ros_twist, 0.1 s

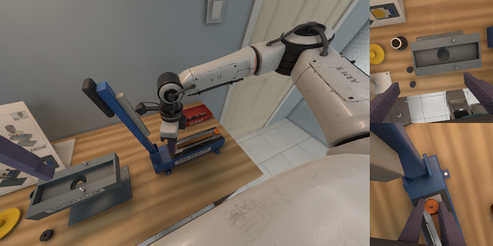R 406 -97 94, 0 5 -100, 88 -47 -2, 27. L 340 250 271, 0 0 -100, 0 -100 0, 128. Base. Head -24 47. Camera 143 -32 518, 62 -28 -73, -41 -91 0

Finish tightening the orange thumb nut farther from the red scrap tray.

right_twist: {linear: {x: 0.000, y: 0.000, z: 0.000}, angular: {x: 0.04, y: 0.08, z: -1.82}}
right_gripper: {position: 0.000}
left_twist: {linear: {x: 0.000, y: 0.000, z: 0.000}, angular: {x: 0.00, y: 0.00, z: 0.00}}
left_gripper: {position: 0.128}
cmd_vel: {linear: {x: 0.000, y: 0.000}, angular: {z: 0.00}}
head: {pan: 0.00, tilt: 0.00}
